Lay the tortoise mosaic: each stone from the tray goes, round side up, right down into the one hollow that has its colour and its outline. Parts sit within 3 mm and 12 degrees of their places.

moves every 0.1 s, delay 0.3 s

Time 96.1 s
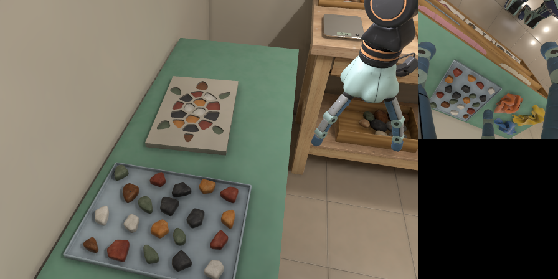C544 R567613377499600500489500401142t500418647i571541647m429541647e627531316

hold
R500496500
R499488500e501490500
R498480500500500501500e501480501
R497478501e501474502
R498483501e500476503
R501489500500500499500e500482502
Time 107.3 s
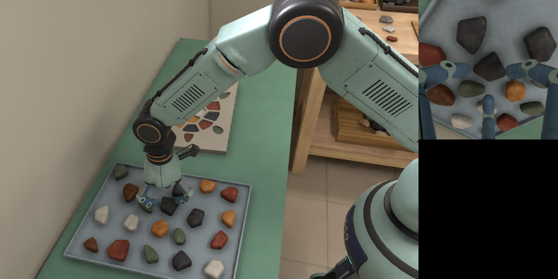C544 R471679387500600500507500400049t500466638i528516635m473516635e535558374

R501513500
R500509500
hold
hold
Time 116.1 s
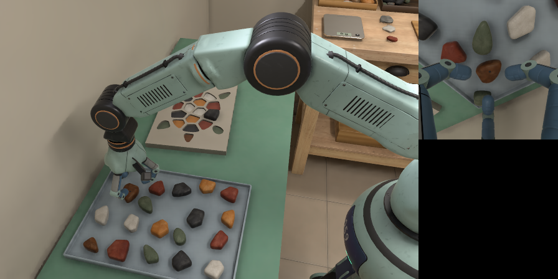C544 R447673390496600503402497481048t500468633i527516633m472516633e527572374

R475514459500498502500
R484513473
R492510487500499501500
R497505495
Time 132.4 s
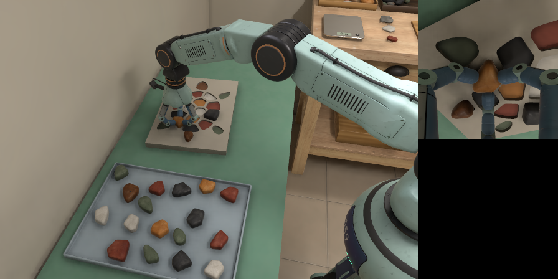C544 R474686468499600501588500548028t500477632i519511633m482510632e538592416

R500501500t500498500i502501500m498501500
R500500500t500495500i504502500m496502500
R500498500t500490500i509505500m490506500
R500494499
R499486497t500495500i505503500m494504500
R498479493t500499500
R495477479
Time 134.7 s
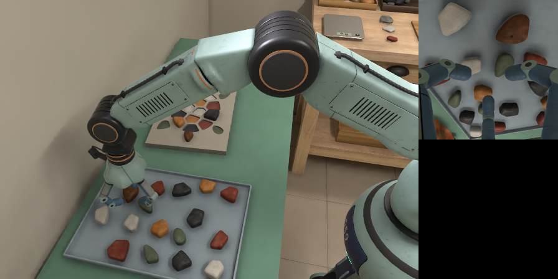C544 R450673378499600501586500550048t500468633i528516633m472516632e527569369

R496510482
R498506494
R499502499
hold
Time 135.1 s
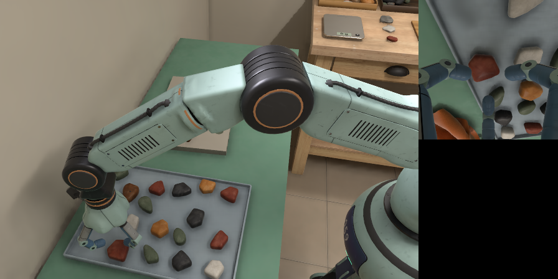C544 R445678356500600501586500551048t500468633i528516633m472516632e523577358

hold
R500504501t500497504i505503506m496502506
R500509501t500495506
R500514501t500496505
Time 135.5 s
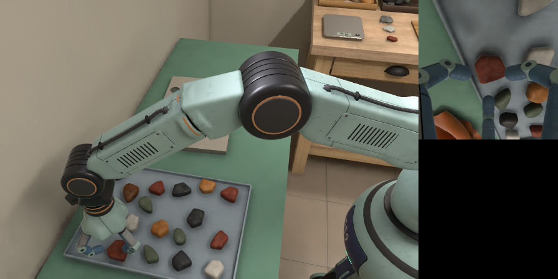C544 R444679355499600500586500551048t500468633i528516633m472516632e523578357

R500516500
R500513500t500499501
R500509500
R500505500
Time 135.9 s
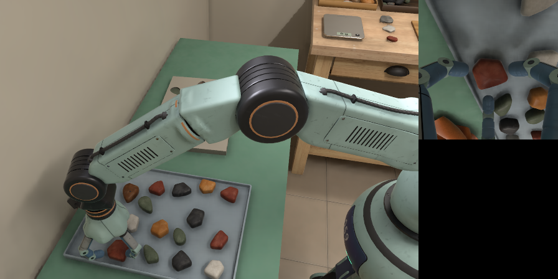C544 R444684355500600500586500551058t500463638i533519638m468519638e522580357

hold
hold
Rt500502498i495497494m504497494
Rt500505494
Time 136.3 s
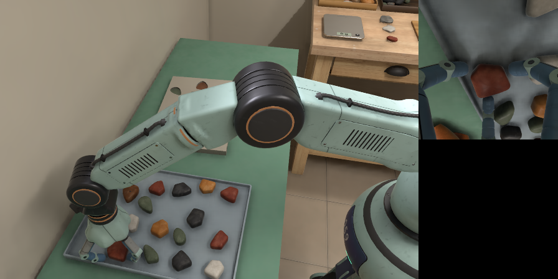C544 R444687355499600500586500551058t500463639i533519638m468519638e521582357

Ri495497495m504498495
Ri496498498m504498498
Ri496498500m504498500
Rt500501500i498499500m502499500
Rt500502500i501500500m499500500
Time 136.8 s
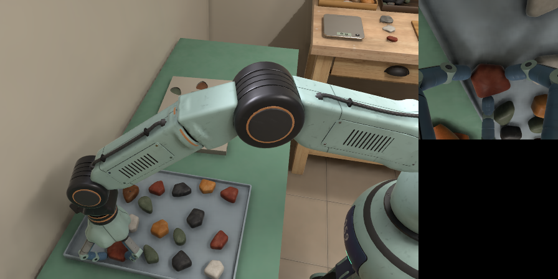C544 R444687355499600500586500551048t500468633i528516633m472516633e521582357

Rt500503500
Rt500503500
Rt500500499i497498499m503498499
Rt500502499i494497497m506497497
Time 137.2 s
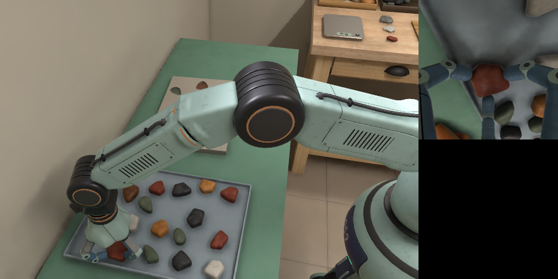C544 R444687355499600500586501551046t500469633i527515633m473515633e521582357

Ri492496497m508496497
Rt500504499i494497498m507496498
R500499500t500504498i494497498
R500498500t500505498i493496498m508495497
R500495500i492496497m508495496
R500490500t500506497i492495496m509494495
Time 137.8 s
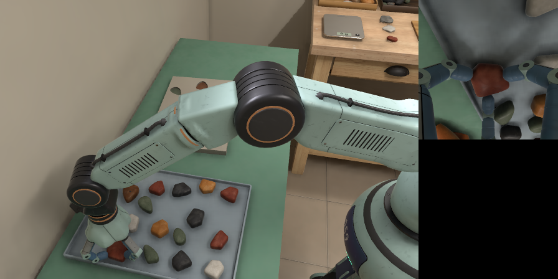C544 R444687355499600500586501551044t500470633i526514632m474515633e521582357

R500486500
R500483500t500507497i490494495m510493494
R501483503
R502486505t500508496i489494494m512492493
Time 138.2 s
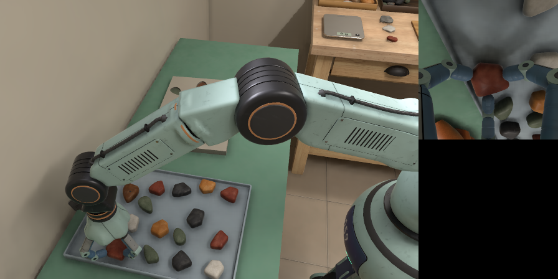C544 R444684355499600500586501551044t500470633i525514633m474515633e522581357

R502493504t500509496i488493494m513492493
hold
Rt500510496i487492493m514491492
Rt500510495i486492492m515490491
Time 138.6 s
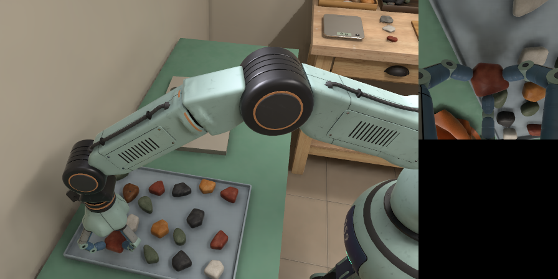C544 R445678356499600500586501551044t500470633i525514633m474515633e523576358

R500498500
R502492504
R504487510
R510489524500499500500
R516493540500498500500
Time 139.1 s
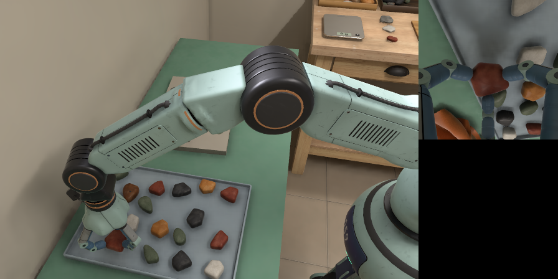C544 R445678356499600500586500551043t500469633i525514633m474515633e523576358

R522497553500498500500
R525499560500497499500
R526499563500497499500
R525499563500497499500t500511495i486491492m515490491
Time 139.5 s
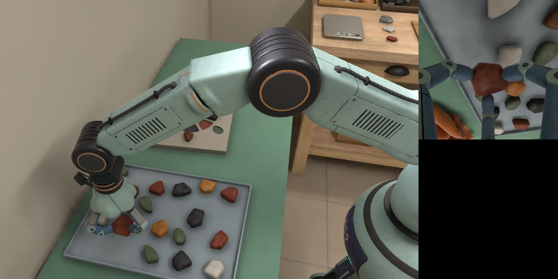C544 R448674364499600500585501552043t500469633i525514633m474515633e527570363

R526500564501497499500
R526500564501497500500
R526500563500497500500
R526499563500497499500
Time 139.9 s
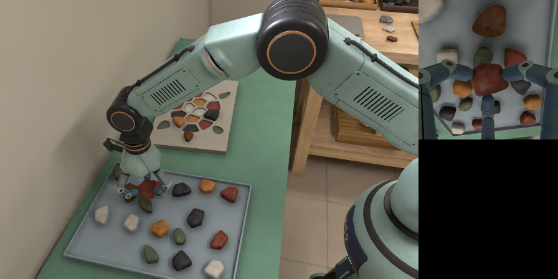C544 R460673393500600500583500556043t500469633i525514633m474514633e532563377

R526500563501497499500
R526500564501497499500
R525500563
R525500563500498500500
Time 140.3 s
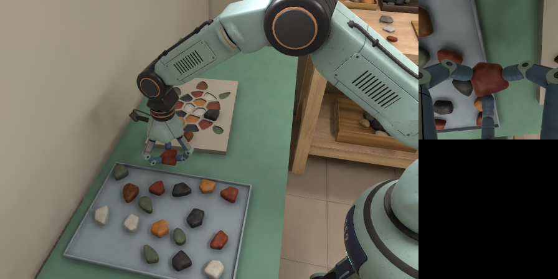C544 R472673420500600500580500560043t500469633i525514633m474514633e538562390

R525499562501497500500m514489491
R526500563501497500500
R526500563501497499500
R525502562501497499500
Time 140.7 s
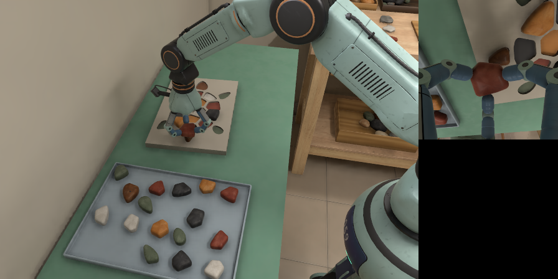C544 R484673448501600500578500563043t500469633i525514633m474514633e544565404

R522507556500497500500
R518511546500498500500
R512511530501499500500
R506508515
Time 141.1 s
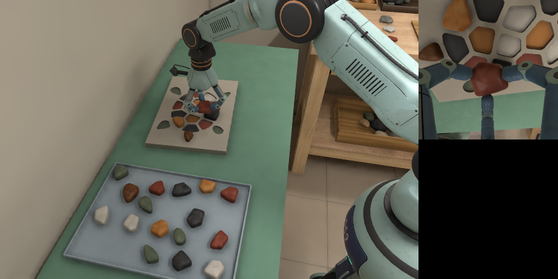C544 R495674475501600501575499566043t500469634i525514633m474514633e549573418

R502504505t500512494i487490492
hold
hold
hold
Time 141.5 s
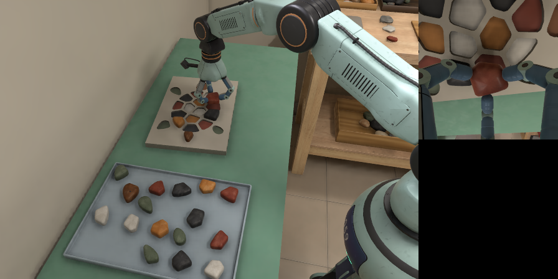C544 R501678489501600501573499568043t500469634i525514633m474513633e552583426

R501508500500498500500
R502517500
R501517501500499500500
R500511501
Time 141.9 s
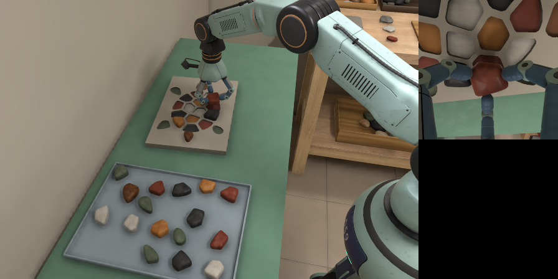C544 R502678489501600501573498568043t500469634i525514633m474513633e552583426

R500507500
R500504499
hold
hold
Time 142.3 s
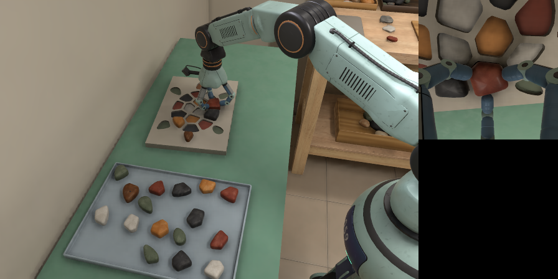C544 R502685490501600501572498569043t500469634i525513633m474513633e552586427

R500502500t500506497i493495497m507494496
R500503500t500500501i499500500m501500500
R500502500t500498503i502501500m498501500
R500501500t500497504
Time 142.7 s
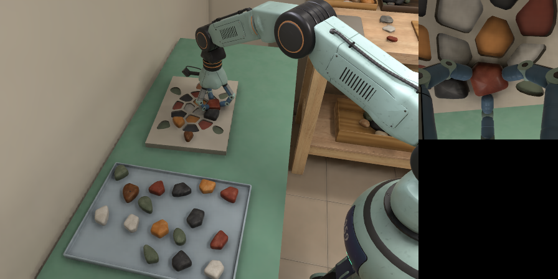C544 R502685490501600501572499569043t500469634i525514633m474514633e551587427

R500499500m498501500
R500495499
R500486497t500501498i503502501m497502501
R499480493500499500500t500502497m498502501
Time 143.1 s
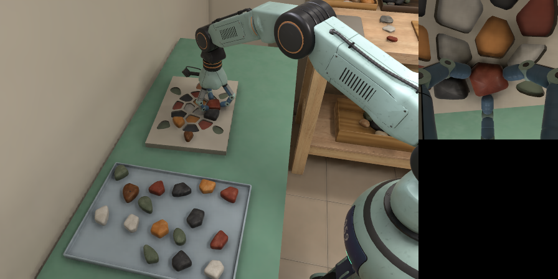C544 R502686490501600501572499569047t500466637i526514633m473514633e551587427

R496479480500498500500i502502501
R494483465500497500500t500500499
R491486449500497500500
R490490437499496500500m501500500
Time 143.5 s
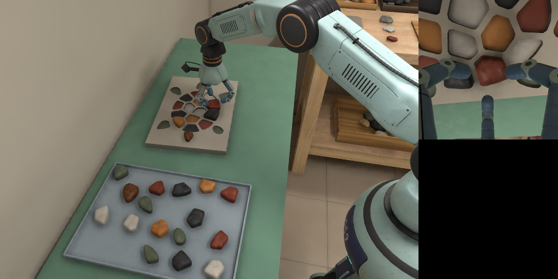C544 R502679487501600501571498570050t500467635i529516634m471516634e552582426

R489494433499495500500
R489497432499495500500
R489499433499496500500
R489500432499496500500
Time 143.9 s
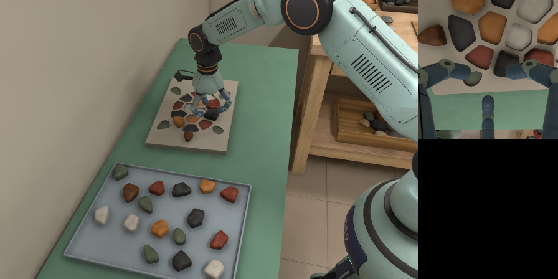C544 R497674464500600501567499574051t500467634i529517634m471516634e550566414

R489500432499496500500
R488500432499495500500
R488500433499495500500
R489500433499495500500
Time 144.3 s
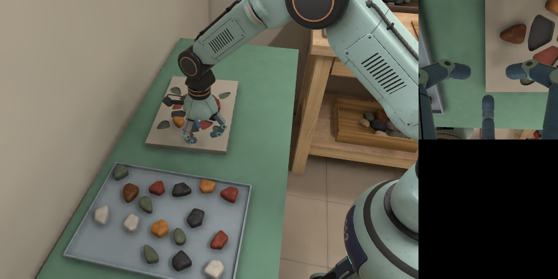C544 R492674435500600501562499578050t500467634i529517634m471516634e548555399

R489500433499496500500
R489501432499496500500
R489503434499495500500
R488506435499495500500
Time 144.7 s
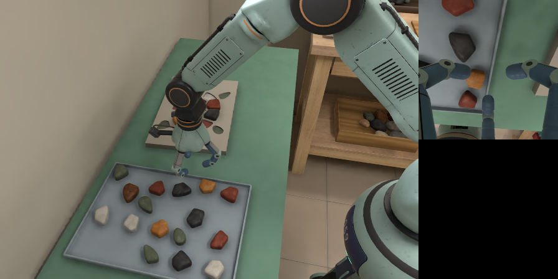C544 R486674405500600501557499583050t500467634i529517634m471516634e545550384

R490511441499496500500
R491514449499497501500
R494513468499498501500
R497510484
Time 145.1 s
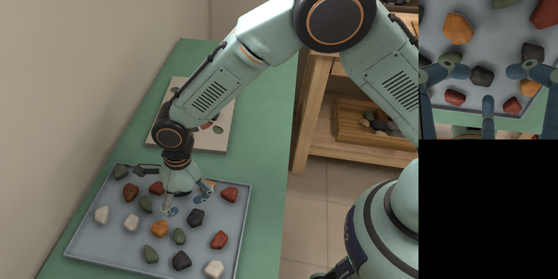C544 R481675377500600501551499586050t500467634i529517634m471516634e542549370

R499505494
hold
hold
hold
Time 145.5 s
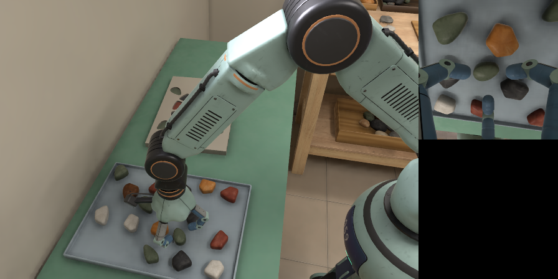C544 R479680364499600500549500587050t500467634i529517634m471516634e538553362

R500509501t500502499i499500500
R500517500t500503498i495498498m504498498
R500517500i497498498m502499498
R500511500t500503499i495497498m505497498
R500506500t500501500i500499500m501500500
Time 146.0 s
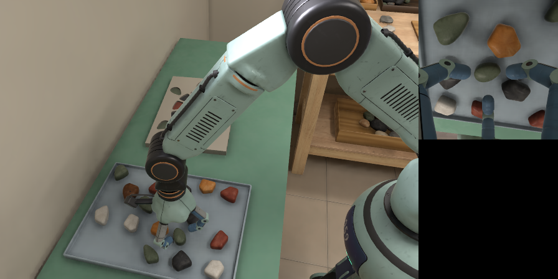C544 R479682364499600500549500587050t500467634i529517634m471516634e537554362

Rt500501500i496497498m505497498
R500500500t500499500i501501500m499501500
hold
Rt500506500i497499501m503498501
